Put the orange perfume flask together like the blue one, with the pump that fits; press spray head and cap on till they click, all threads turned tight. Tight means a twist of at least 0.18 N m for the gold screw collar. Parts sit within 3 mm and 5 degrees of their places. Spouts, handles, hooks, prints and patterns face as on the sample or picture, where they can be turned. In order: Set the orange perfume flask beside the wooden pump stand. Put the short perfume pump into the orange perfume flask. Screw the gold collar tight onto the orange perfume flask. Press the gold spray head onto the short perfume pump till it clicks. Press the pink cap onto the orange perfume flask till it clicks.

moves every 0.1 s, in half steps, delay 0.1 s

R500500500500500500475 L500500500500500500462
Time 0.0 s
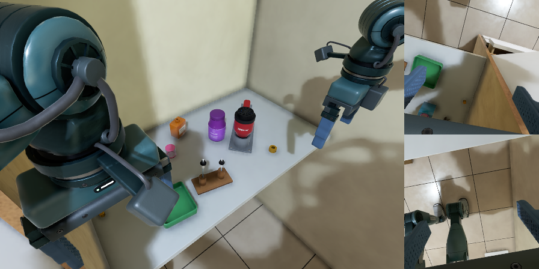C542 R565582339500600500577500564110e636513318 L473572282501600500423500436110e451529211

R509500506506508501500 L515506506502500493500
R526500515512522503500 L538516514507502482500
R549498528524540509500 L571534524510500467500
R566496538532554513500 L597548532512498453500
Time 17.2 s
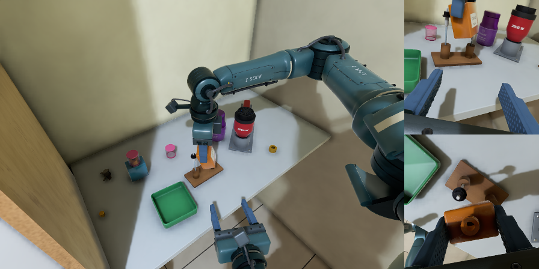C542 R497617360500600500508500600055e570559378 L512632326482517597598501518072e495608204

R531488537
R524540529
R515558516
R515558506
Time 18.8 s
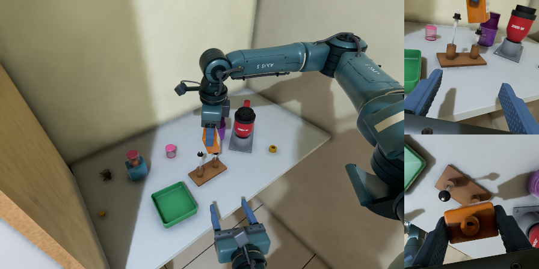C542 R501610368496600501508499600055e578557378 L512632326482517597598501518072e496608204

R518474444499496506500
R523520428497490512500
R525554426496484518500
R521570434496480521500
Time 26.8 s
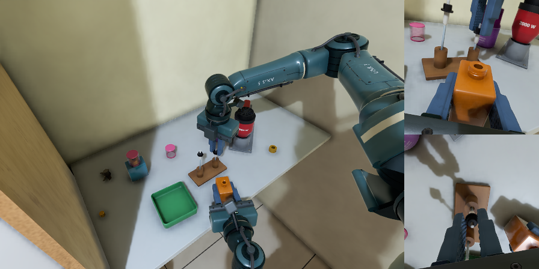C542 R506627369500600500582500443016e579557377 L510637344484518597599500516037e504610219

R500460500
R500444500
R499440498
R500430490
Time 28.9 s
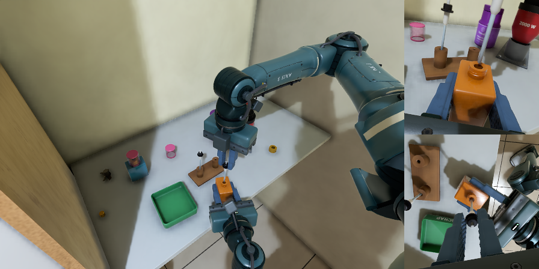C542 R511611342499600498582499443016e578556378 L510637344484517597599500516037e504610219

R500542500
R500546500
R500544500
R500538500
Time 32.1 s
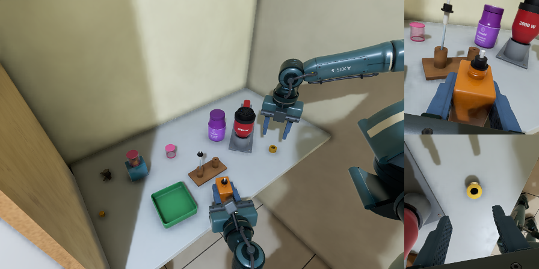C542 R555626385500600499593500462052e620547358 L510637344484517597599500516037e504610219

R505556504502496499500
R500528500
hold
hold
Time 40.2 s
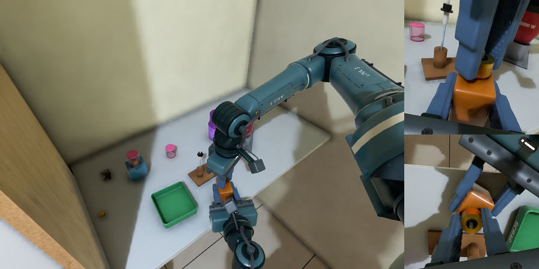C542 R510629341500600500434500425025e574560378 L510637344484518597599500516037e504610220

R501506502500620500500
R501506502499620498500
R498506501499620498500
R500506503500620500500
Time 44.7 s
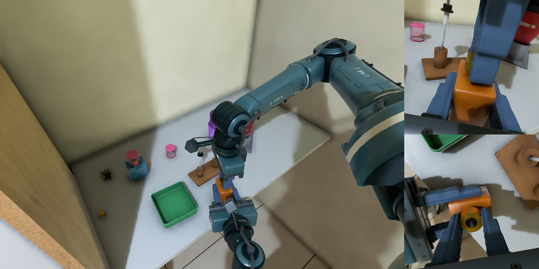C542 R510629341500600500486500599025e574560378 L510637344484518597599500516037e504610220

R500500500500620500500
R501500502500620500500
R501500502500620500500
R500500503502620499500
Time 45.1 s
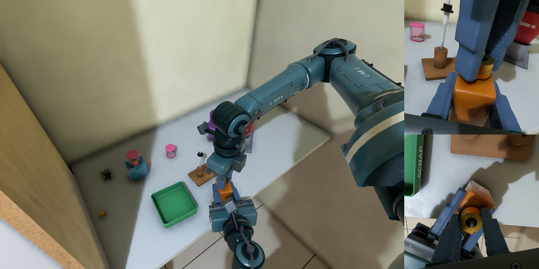C542 R510629341500600499566501576025e575560378 L510637344484518597599500516037e504610220

R498500501502620499500
R500500503500620500500
R501500502500620500500
R501500502500620500500
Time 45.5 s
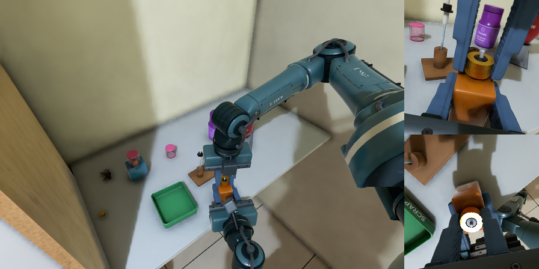C542 R510629341500600500600500499025e575560378 L510637344484518597599500516037e504610220

R501500502502620499500
R501500502499622498500
R501500502499622498500
R501500502499620498500
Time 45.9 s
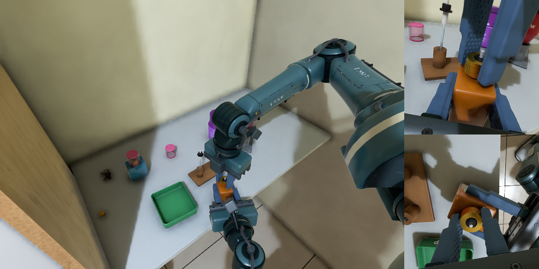C542 R510629341499600500572500431025e575560378 L510637344484518597599500516037e504609220

R500500500499620498500
R500500500499620498500
R502500499499620498500
R502500499499620498500
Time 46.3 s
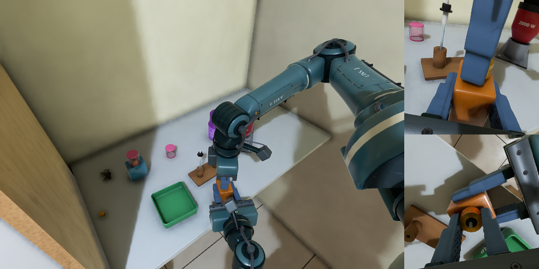C542 R510629341500600500483500401025e574560378 L510637344484518597599500516037e504609220

R502500499500620500500
R500500500499620498500
R500500500499620498500
R500500500500620500500
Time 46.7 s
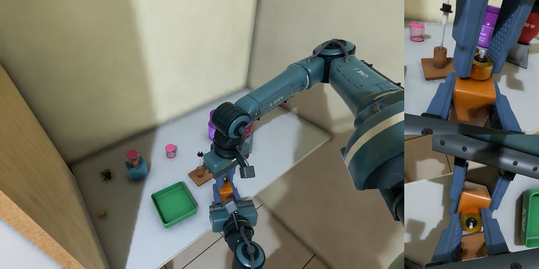C542 R510629341500600500414500449025e574560378 L510637344484518597599500516037e504610220

R502500499500620500500
R502500499498620501500
R500500500498612501510
R500500500500572500500
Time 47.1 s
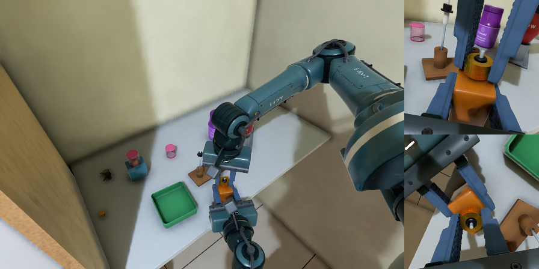C542 R510629341500600500402500522025e574560378 L510637344484517597599500516037e504610220

R500500500500528500500
hold
R500500500500494500500
R500500500500460500500
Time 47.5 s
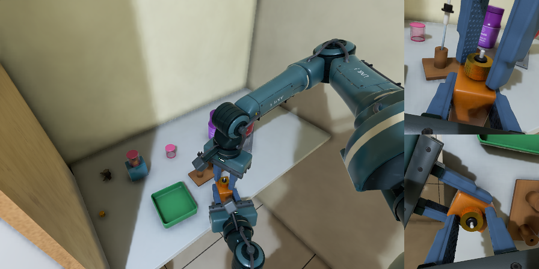C542 R510629341500600500420500561035e575560378 L510637344484517597599500516037e504610219

R500500500500424500500
R500500500500400500500
R500500500500392500500
R500500500500388500500
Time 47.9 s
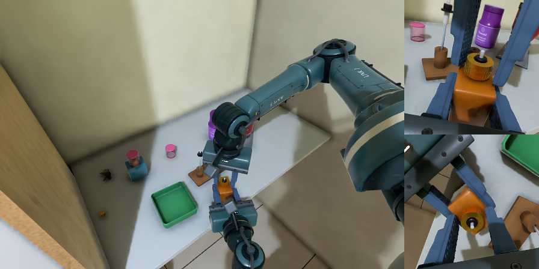C542 R510629341500600500404500528035e575560378 L510637344484517597599500516037e504610220

R500500500500388500500
R500500500500388500500
R500500500500388500500
R500500500500388500500
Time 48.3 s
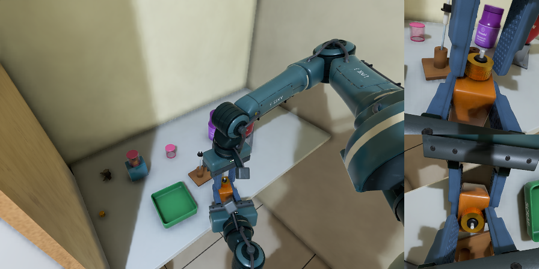C542 R510629341500600500418500442035e574560378 L510637344484517597599500516037e504610220

R500500500501388502500
R498500501501388502500
R500500500500388500500
R500500500500388500500
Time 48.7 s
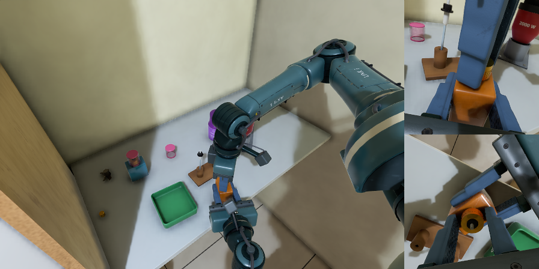C542 R510629341500600500485500401035e575560378 L510637344484517597599500516037e504610220

R500500500500388500500
R500500500500388500500
R500500500500388500500
R500500500500388500500
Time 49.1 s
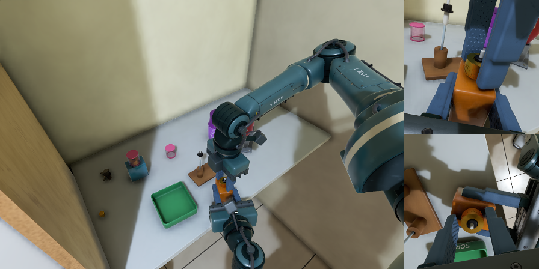C542 R510629341500600500553500415035e574560378 L510637344484517597599500516037e504610220

R500500500500388500500
R500500500500394500500
R500500500500406500465
R500500500500442500500
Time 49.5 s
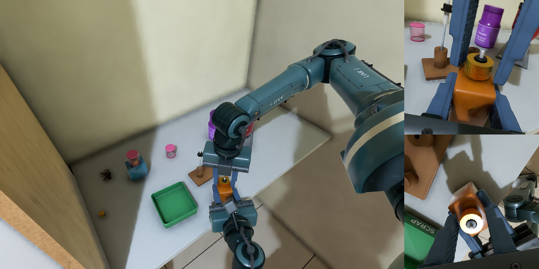C542 R510629341500600500599500488035e575560378 L510637344484517597599500516037e504610220

R500500500500476500500
hold
hold
hold
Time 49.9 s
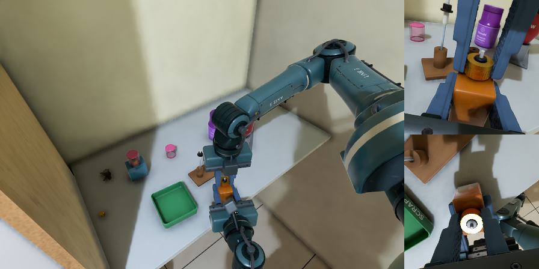C542 R510629341500600500599500515025e575560378 L510637344484517597599500516037e504610220

R500500500500544500500
R500500500500588500500
R500500500500606500500
R500500500500606500500
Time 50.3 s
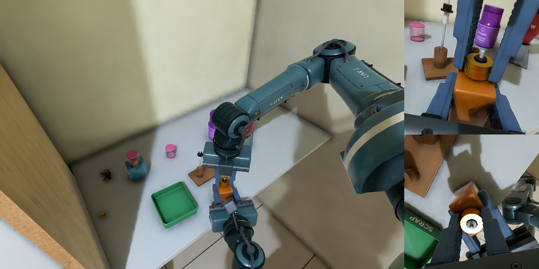C542 R510629341500600500597500476025e575560378 L510637344484517597599500516037e504610220

R500500500500608500500
R500500500500608500500
R500500500500608500500
R500500500500608500500
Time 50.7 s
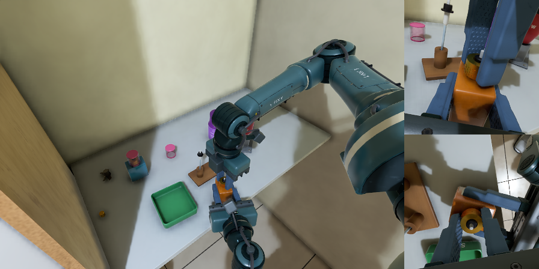C542 R510629341500600500552500415025e575561378 L510637344484517597599500516037e504610220

R500500500500608500500
R500500500500608500500
R500500500500608500500
R498500501500608500500
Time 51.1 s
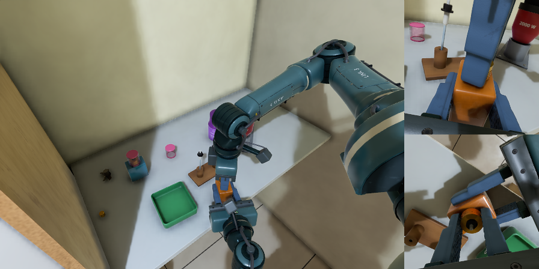C542 R510629341500600500478500403025e574561378 L510637344484518597599500516037e504610220

R500500503500608500500
R500498503500600500500
R501498502500564500500
R500498500500526500500
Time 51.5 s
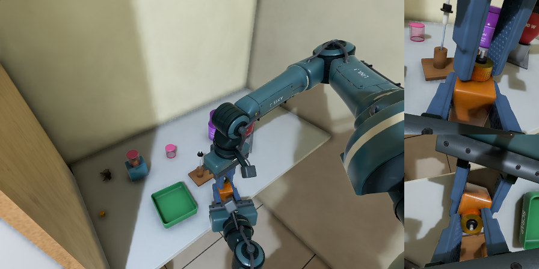C542 R510630341500600500423500437025e574561378 L510637344484518597599500516037e504609220

hold
hold
R500500503500538500500
R500500503500578500500
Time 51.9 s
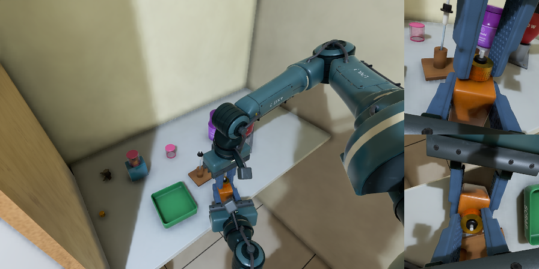C542 R510630341500600500415500448025e574561378 L510637344484518597599500516037e504609220

R500498503500596500500
R501498502500590500500
R500498500500560500500
hold
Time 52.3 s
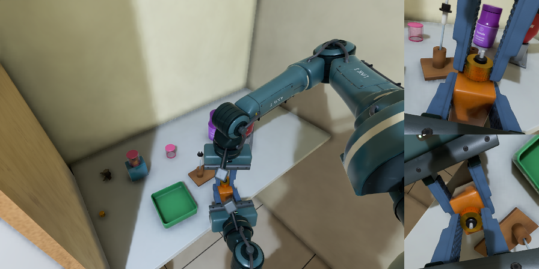C542 R510630341500600500400500507025e575560378 L510637344486517597599500515037e504610219

hold
hold
R500498500500504500515
hold
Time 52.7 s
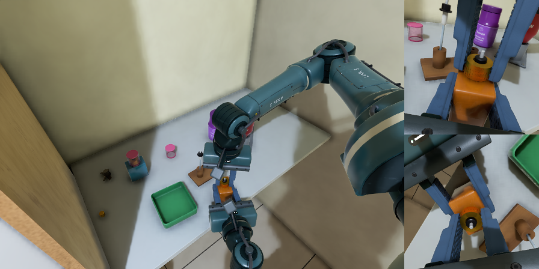C542 R510629341500600500401500511025e575561378 L510637344486517597599500515037e504609219

hold
hold
R500494500
R500482500
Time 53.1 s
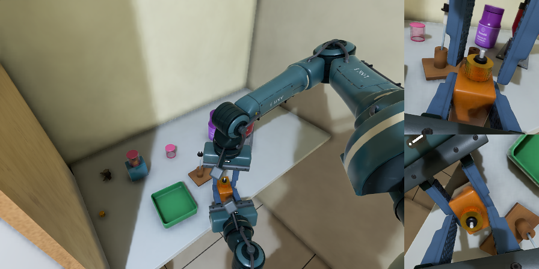C542 R510629341500600500401500512040e575561378 L510637344484517597599500517037e504610220

R500468500
R500458500
R496452501492506503500
R484450505481516512500
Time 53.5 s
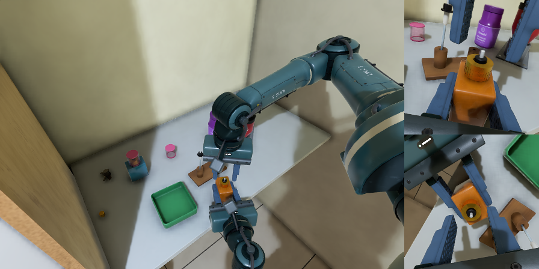C542 R510622341499600500401499513040e575559378 L510637344484517597599500516037e504610220

R461448502460526520500
R431444492437532530500e538458491
R402446484425532534500
R382452479423528533500
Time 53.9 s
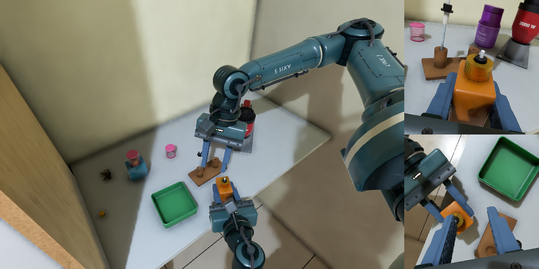C542 R502612341484595474405492530040e582549377 L510637344484517597599500516037e504610220

R371462472428520524500
R368468464437510513500
R371484459453506498500
R376508458470508483500e368596477
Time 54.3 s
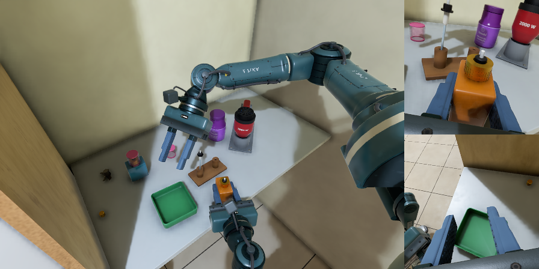C542 R477603335463567436412497547040e572562378 L510637344484518597599500516037e504610220

R386540458490512470500
R397568457511516462500
R411592465532518463500
R419608479551520474500
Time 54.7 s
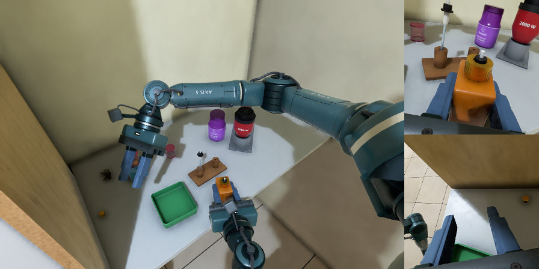C542 R450612326471569433419519555040e544578371 L510637344484517597599500516037e504610220

R425614494555524486500
R429610506546526495500
R439592516533528500500
R451564525518526504500
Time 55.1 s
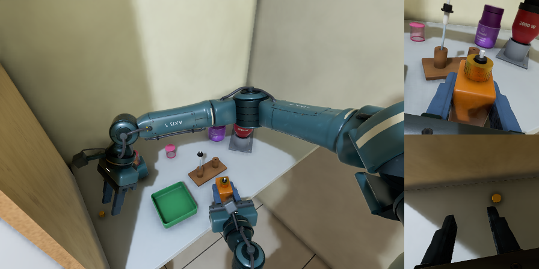C542 R435634325471589464431506572040e526581361 L510637344484517597599500516037e504610220

R470536523509520506500
R487516512
hold
hold
